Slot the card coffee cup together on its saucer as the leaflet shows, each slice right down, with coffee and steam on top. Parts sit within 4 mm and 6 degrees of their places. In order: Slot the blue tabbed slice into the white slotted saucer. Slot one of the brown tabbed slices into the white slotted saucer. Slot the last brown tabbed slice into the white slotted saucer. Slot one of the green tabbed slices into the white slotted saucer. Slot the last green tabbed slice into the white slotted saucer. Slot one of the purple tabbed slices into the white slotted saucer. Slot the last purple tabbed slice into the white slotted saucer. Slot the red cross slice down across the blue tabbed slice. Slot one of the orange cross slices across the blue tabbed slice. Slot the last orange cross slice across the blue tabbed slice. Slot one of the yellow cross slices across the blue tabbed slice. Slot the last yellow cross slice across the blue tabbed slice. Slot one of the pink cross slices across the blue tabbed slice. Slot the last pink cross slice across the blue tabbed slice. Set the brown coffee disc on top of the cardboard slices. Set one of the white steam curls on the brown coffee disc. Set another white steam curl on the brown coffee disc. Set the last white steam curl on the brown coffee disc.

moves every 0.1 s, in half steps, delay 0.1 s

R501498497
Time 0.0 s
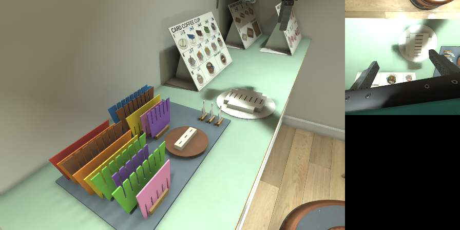C535 R591543442500600500465500406110

E491497
E467488
E433475
E398462
E371453
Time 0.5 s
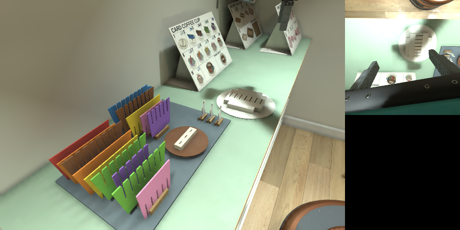C535 R591543442500600500465500406110

E358449
E362450
E381457
E414468
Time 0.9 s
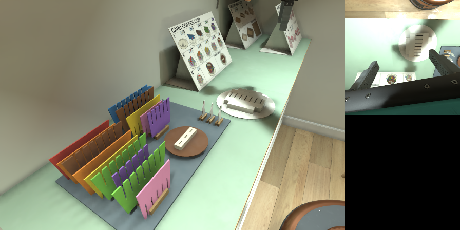C535 R591543442500600500465500406110

hold
hold
hold
hold
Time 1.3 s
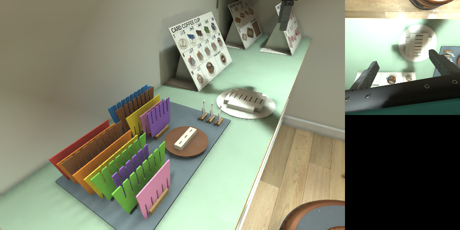C535 R591543442500600500465500406110

hold
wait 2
E502507
E511529
E524562
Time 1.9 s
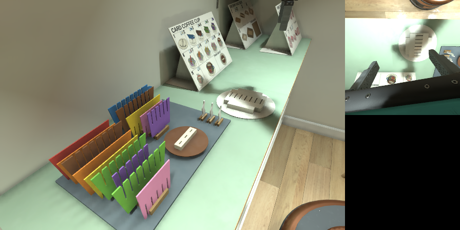C535 R591543442500600500465500406110

E538596
E548620
E551628
E546616
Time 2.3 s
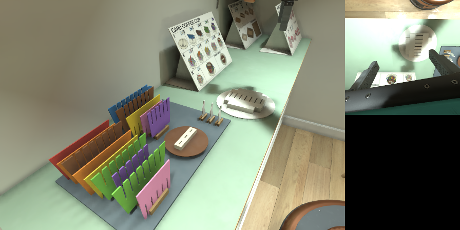C535 R591543442500600500465500406110

E534587
hold
hold
hold
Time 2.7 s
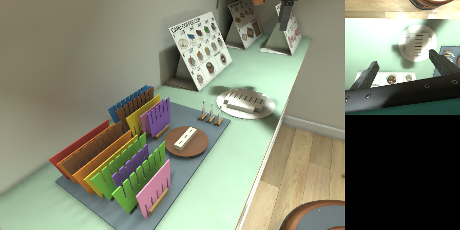C535 R591543442500600500465500406110

hold
hold
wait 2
R460506485500516500460
R420516474500532500460
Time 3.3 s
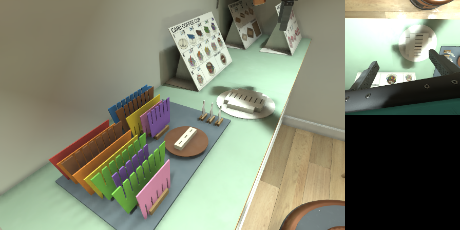C535 R591543442500600500464500407098

R381526462500546500460
R366530458500552500460
R363532456500554500460
R362532457501554502477
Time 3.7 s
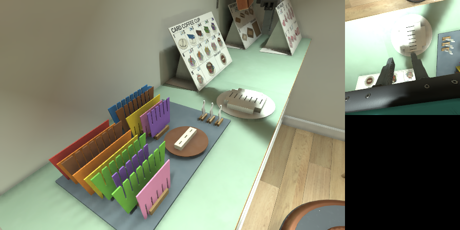C535 R572547436501600500442500418017

R360532457501554502500
R361532456501554502500
R360530456501556501500
R361530456499556501500
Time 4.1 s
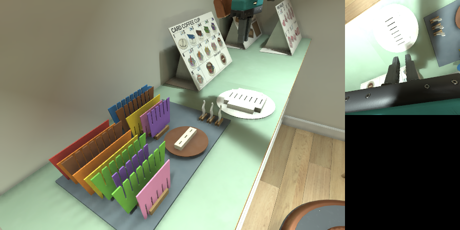C535 R551553430501600500422501438014

R360532458499556502500
R360532457499554502500
R361532457500554500500
R362530456502554501500
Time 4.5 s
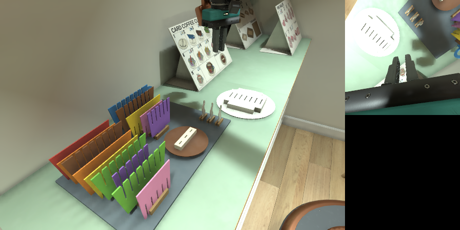C535 R529558424501600500407501463014

R362530456501554503500
R361530456499554502500
R362530457500554502500
R361532457500554502500
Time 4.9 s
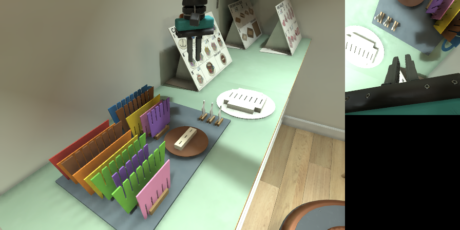C535 R508563418501600500400501491014

R361532458500554502500
R361532456500554502500
R361530458500554500500
R361532457500554500500
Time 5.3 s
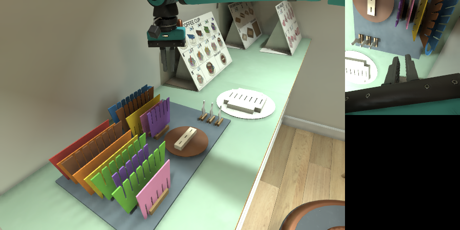C535 R487568412500600500402500520014

R361532457500554500500
R363532457501554502500
R380526462501548502500
R401522469499538503500
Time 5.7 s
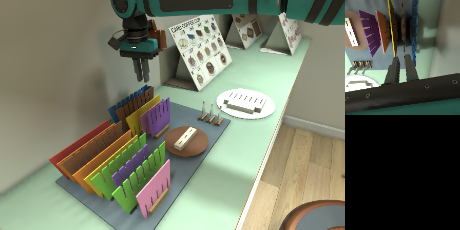C535 R466573406501600500411500547014

R437512479498524501500
R467506487498514501500
hold
hold
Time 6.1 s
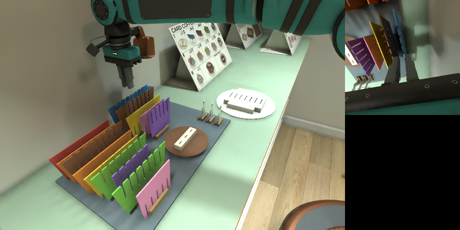C535 R458575404500600500417500556014

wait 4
R502496499
R503494498
hold
hold
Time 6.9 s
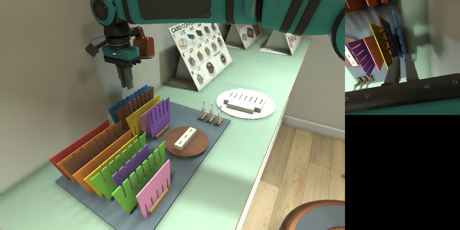C535 R458575404500600500417500556014

hold
R502498499
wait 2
R500518500
R500536500
R500554500
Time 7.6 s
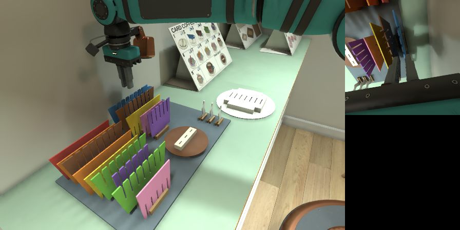C535 R458575404500600500417500556014

R500558500
R502556499
R502550499
R502536499
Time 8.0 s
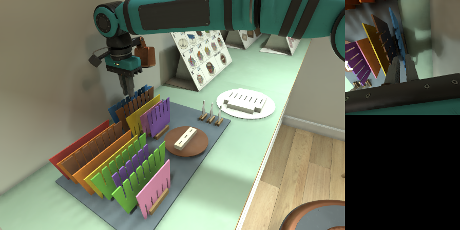C535 R457585404500600500417500556014

hold
hold
R502500499501500502486
hold
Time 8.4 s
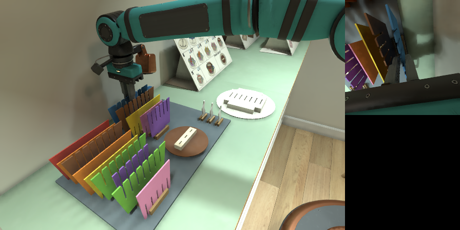C535 R458588404500600500417500556013

hold
hold
R501492497
R501472497
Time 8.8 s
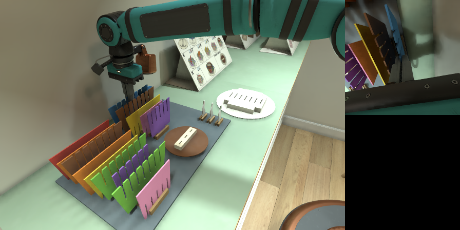C535 R457588404500600500417500556002

R501444497
R503406498
R503376498
R504358499
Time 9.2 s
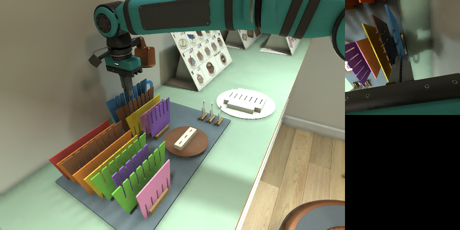C535 R458578404500600500417500556002

R511356502
R540372509
R576396516
R612430526
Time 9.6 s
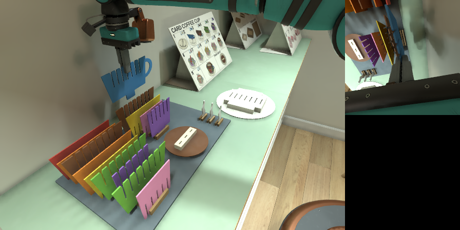C535 R462558405500600500417500556002

R634458530
R643482533
R645492532501498497500
R646496534
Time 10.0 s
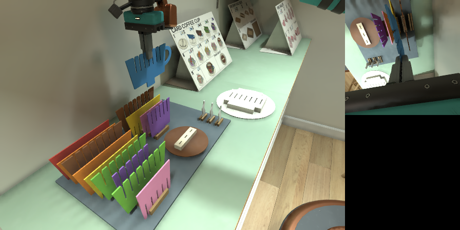C535 R482553410499600500417500556002

R646496534
R648496533
R648496534
R649496533
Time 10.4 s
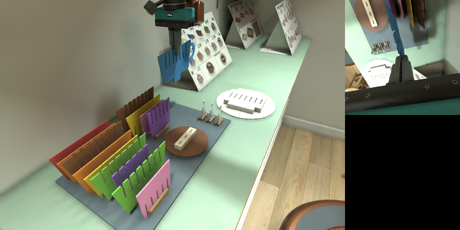C535 R504553415500600500417500555002

R646498532
R646498532
R646498532
R648496534
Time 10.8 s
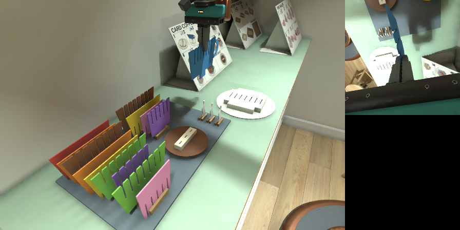C535 R526553421500600500417500556002

R648496534502498499500
R646496532
R646500532
R640512530
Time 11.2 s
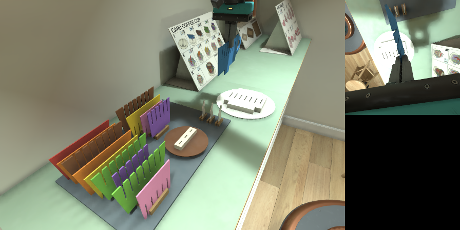C535 R548553426500600500416500555002

R628530528
R597558520
R565586512
R535606506
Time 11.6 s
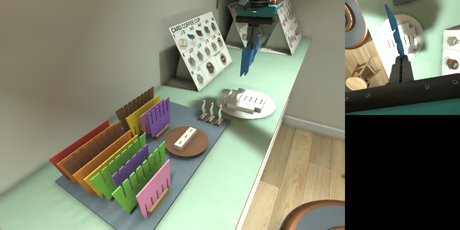C535 R565560430500600500416500555002

R516614502
R506606498
R503590498
R502560496
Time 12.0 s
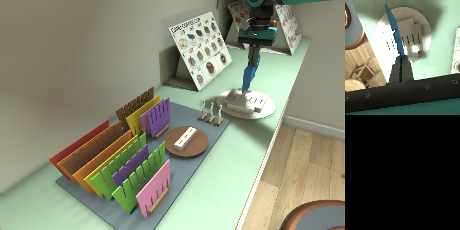C535 R567577431501600500416501555002

hold
R501510497
hold
hold
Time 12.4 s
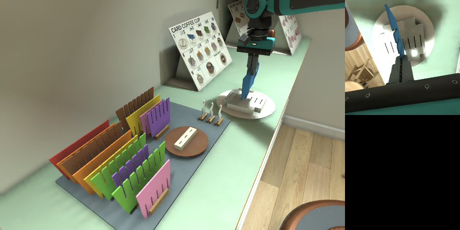C535 R567582431501600500416500555002

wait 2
R500504500
R500510500
R500520500
R500526500
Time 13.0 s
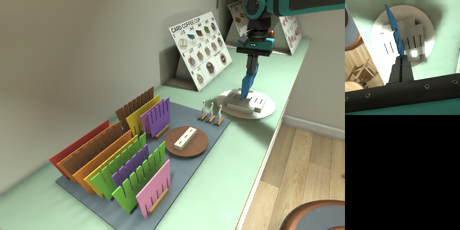C535 R567583431501600500416500555002

R501532497
R501534497
R501526497
hold
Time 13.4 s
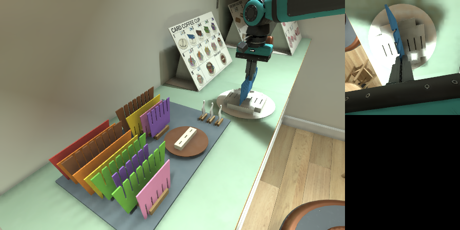C535 R567588431500600500416500555002

hold
hold
hold
R502498499500500500514
R502498499500500500508
